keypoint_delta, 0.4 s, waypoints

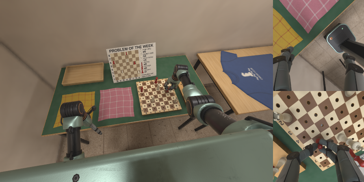R 269 761 511, -8 100 4, -93 -9 36, 2, tips 0 -10 144, 12 10 146, -12 8 146. L -273 671 185, 0 100 0, 80 0 -61, 126, tips 0 75 145, 12 -74 147, -12 -74 147. Base. Head -9 57. Camera 829, 0 84 54, 100 0 0

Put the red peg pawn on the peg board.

R500507500496499501505500498t500509496i500492497m500495498 L500500500500500500500500500 B500500500
